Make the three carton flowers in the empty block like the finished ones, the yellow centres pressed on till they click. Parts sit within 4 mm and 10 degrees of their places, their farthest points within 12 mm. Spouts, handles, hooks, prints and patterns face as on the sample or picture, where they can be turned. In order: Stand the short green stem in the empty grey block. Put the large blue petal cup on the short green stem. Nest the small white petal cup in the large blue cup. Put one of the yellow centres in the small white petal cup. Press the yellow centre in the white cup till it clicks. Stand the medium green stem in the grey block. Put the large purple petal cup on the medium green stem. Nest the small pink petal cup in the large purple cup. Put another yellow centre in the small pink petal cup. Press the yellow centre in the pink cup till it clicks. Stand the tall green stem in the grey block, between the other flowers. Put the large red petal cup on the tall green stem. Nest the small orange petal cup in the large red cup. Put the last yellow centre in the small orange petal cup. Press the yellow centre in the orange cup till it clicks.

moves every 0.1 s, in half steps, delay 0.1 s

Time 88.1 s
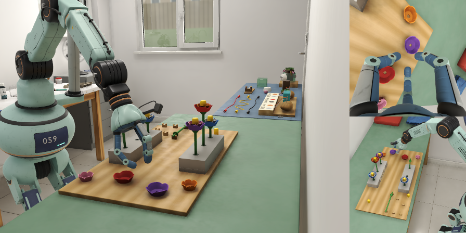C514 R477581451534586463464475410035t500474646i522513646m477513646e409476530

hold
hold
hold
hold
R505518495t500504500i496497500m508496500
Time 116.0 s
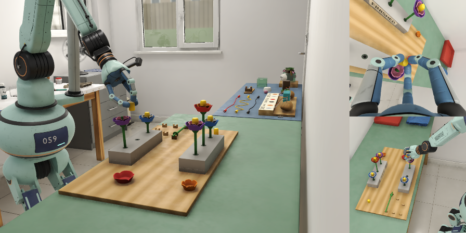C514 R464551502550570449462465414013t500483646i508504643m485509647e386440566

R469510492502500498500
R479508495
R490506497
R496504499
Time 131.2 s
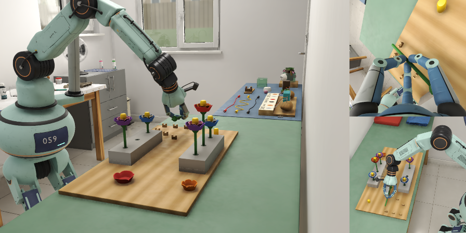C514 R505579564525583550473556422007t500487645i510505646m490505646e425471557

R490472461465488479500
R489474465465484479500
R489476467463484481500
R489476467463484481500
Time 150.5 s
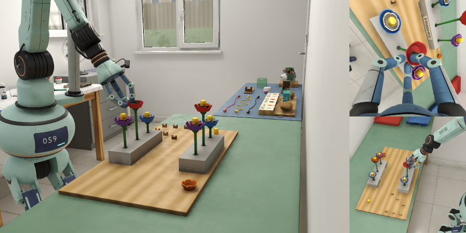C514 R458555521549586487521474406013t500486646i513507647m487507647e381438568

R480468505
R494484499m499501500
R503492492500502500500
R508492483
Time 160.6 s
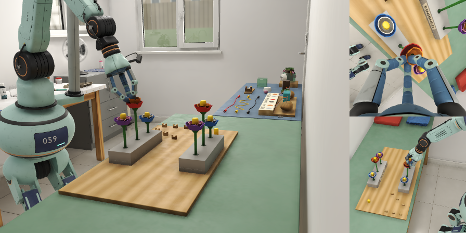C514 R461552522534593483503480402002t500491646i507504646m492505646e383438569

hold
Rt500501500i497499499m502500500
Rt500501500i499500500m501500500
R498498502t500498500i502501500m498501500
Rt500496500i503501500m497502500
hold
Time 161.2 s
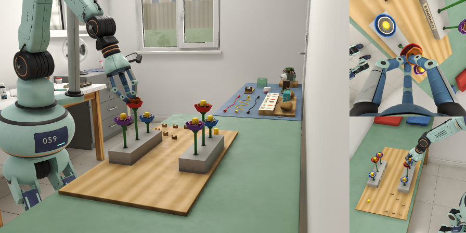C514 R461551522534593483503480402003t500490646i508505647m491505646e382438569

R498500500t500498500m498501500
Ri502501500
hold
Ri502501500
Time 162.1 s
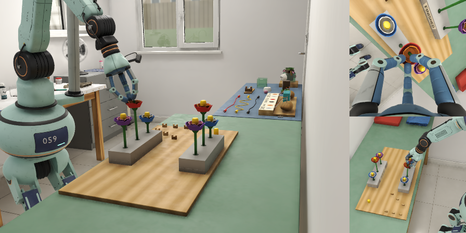C514 R461551522534593483503480402012t500486646i512507647m488507646e382438570

R487464510i508505500
R497480507497500496500
R509490509499498496500
R520494515499494494500
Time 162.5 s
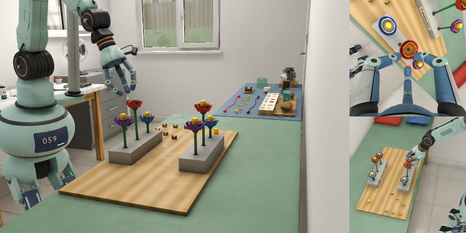C514 R459544524537591480502477403033t500476646i521512647m479512646e376436574

R545494532499490490500
R572498548498488484500
R585510554497488480500
R585520554499490478500
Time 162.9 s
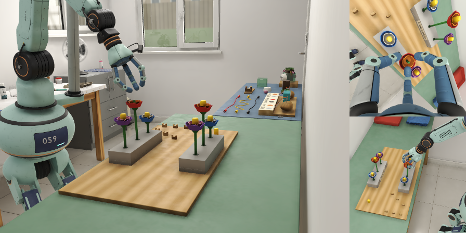C514 R468543531545587481507476403033t500475646i521512647m478513646e378436574

R582532553499492478500
R580544551497494480500
R578554549497496482500
R574560550496498484500
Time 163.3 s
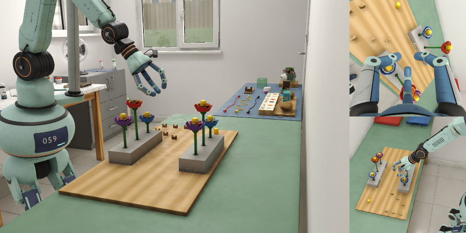C514 R486550541559579483509473404034t500475646i521512647m478513646e389440571

R572560550494498485500
R572560550494498485500
R572560550494500485500
R572560548491500483500
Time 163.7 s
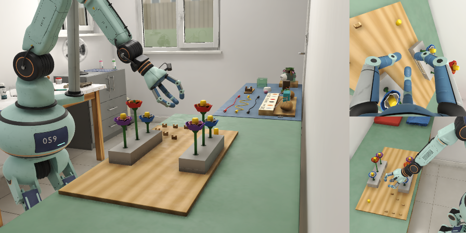C514 R502563552567572481507468405034t500475646i521512647m478513646e406449571

R573560546490500483500
R573558542490502483500
R567554533492502487500
R557546520495500491500
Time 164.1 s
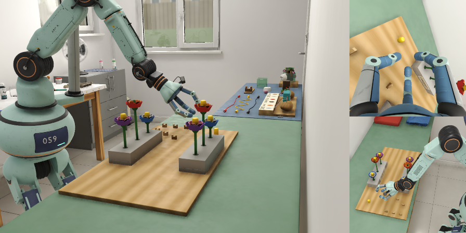C514 R518575562574562476502461408034t500475646i521512647m478513646e424462575

R542534508
R526524500499500496500
R514510498
hold
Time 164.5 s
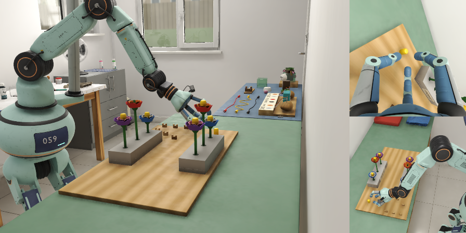C514 R528583564577558474501459409034t500475646i521512647m478513646e433472577

hold
hold
hold
R513512494
R527522490
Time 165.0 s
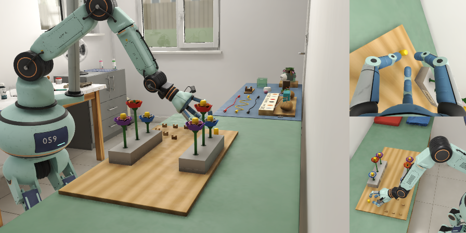C514 R528583564577558474500459409034t500475646i521512647m478513646e433473577

R535526489
R533524489
R525518492
R519512493
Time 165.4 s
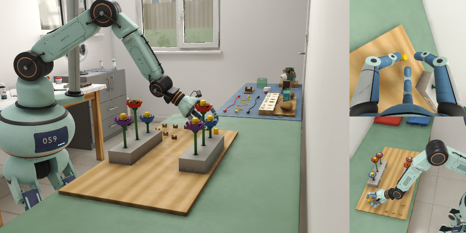C514 R535588562577558474500459409034t500475646i521512647m478513646e437479576

R516512496
R514510496
R508506497
hold
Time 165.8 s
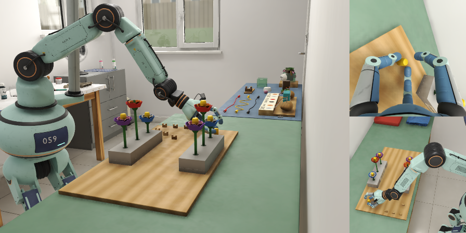C514 R539591561577558474500459409034t500475646i521512647m478513646e439483576

hold
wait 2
Rt500509500i496497500m508495500
R500498500
Rt500504500i496497500m504498500
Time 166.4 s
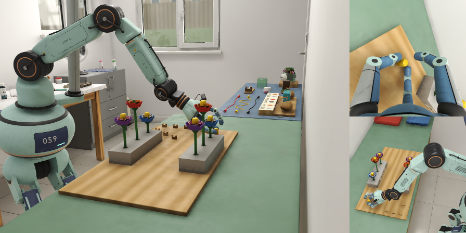C514 R539591560577558474500459409027t500479646i520511647m481511646e439484576

Rt500500501i495498500m501499500
Rt500501500i498499499m502498499
Rt500505498i495497497m507496497
Rt500506498i495497497m508495497
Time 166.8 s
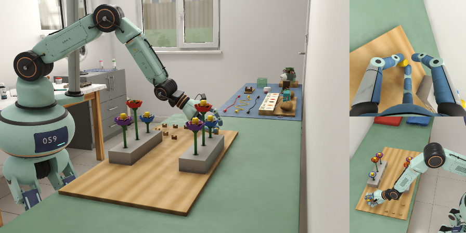C514 R539591560577558474500459409020t500482647i515509646m484510647e439483576

Rt500506498m507495497
hold
hold
R500490500m504493498
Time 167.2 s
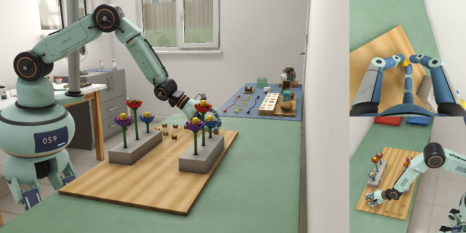C514 R539591560577558474500459409015t500483646i511506644m487510646e439483576

R500480500
R500474500
R496474499
R484474490500502500500
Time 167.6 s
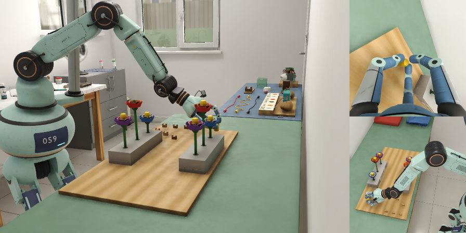C514 R539587560578558474500459409015t500483647i511506644m486510647e438481576

R471470480502504500500
R453462468502510500500m504492497
R437456459502516500500
R428452452504520499500
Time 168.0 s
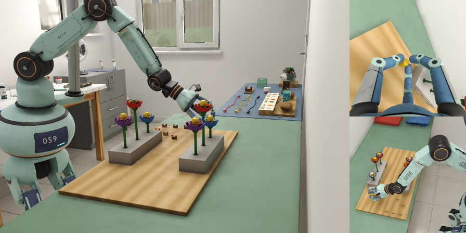C514 R531579555576558471495460408015t500483647i511506644m486510647e433473574

R424448448504522501500
R422448449504524501500
R422448449504526501500
R424448448504526501500
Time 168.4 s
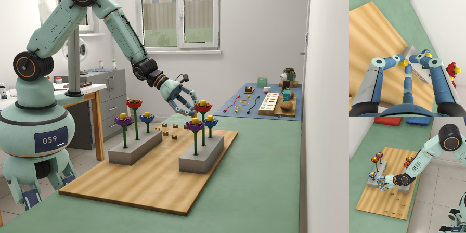C514 R514568544571559461480463409015t500483647i511506644m486509647e421460572

R424448448504524501500
R424448448504524501500
R424446448504526499500
R424446448504524499500
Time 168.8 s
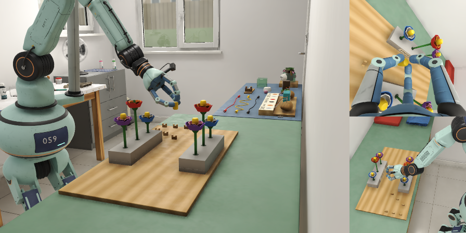C514 R497556532562561451464466413015t500483647i511506644m486509647e408450571

R424448448504522501500
R433454453502518502500
R442460460502512502500
R455470470500506500500
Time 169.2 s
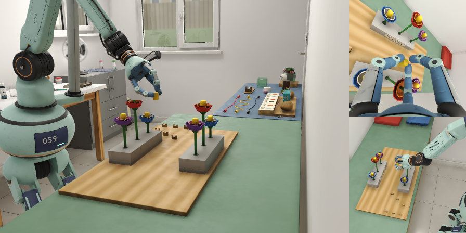C514 R481546522555562444452468418015t500483647i511506644m486509647e393441571

R469478478500504500500
R484490490
hold
R500500500m503492497
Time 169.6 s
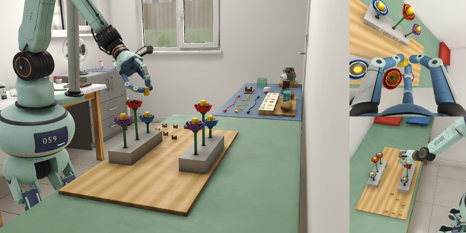C514 R475542518554562443451469419015t500483647i511506644m486509647e385438572

hold
hold
hold
R486502504496500499500
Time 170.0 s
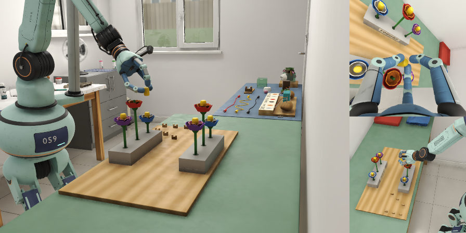C514 R475542518554562443450468419015t500483647i511506644m485509647e385438572

R473506508490500497500
R461508512485500494500
R458508514483500492500m505493496
R466508513487500496500
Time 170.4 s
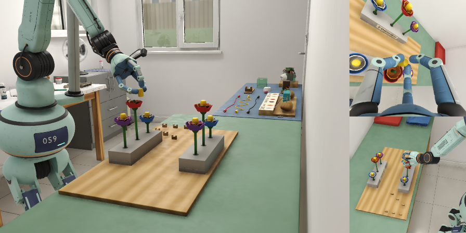C514 R469543520555556438449463422015t500483647i511506644m484508647e384438573

R477508507493500497500
R486506502
R494504501
R498504500
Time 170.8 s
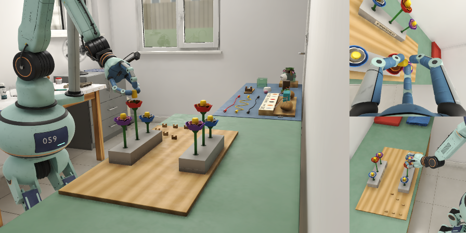C514 R465544521557551436449461424015t500483647i511506644m485508646e384438574

hold
R500504500
R500508500
R500512500
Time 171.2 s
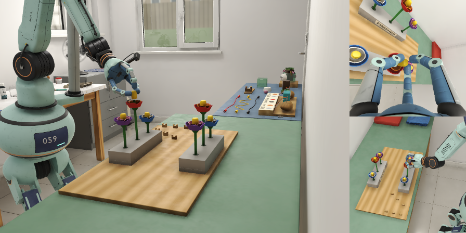C514 R464545521557552436449461424015t500483647i511506644m485508646e384438573

R500514500
R503514495
R505514493
R505514493
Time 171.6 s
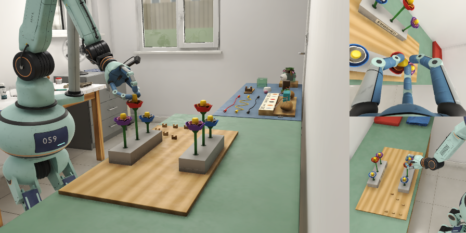C514 R465548521557552436449461424015t500483647i511506644m485508646e387439572

R501514496
hold
R500502500m506494497
hold
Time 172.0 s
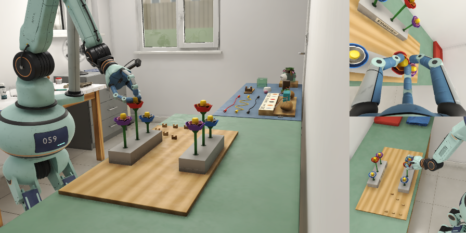C514 R465550520557552436449461424015t500483647i511506644m485509646e390440571

hold
hold
R500496500502500500500t500503499m502496499
R500490500506502497500t500501500m499500500
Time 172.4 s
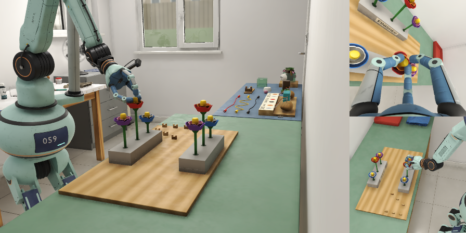C514 R465550520557552436449461423015t500483647i511506644m485509646e390440571

R496484499515508494500t500498500i502501500m498501500
R493482495525514488500t500496499i504502500m497502499
R491484491531516487500t500491499i508504501m494503499
R488488490531514487500t500492500i508505502m494503500
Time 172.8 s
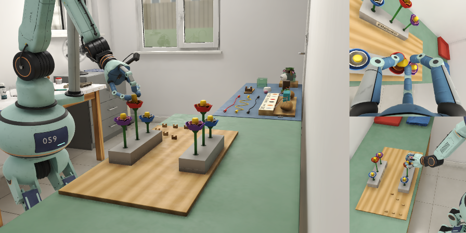C514 R464547519556557439441475423021t500480646i513507644m483511646e385438572

R486494488529514488500t500495500i507504502
R486500488525512490500t500499500i505503502
R486504488519508491500
R488506488511506494500
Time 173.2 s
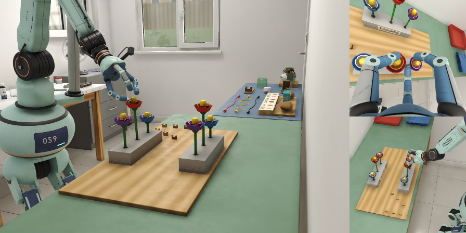C514 R461546517555564446433495426035t500474646i521512646m478513647e379436573

R493504493506504497500
R498502498
hold
hold
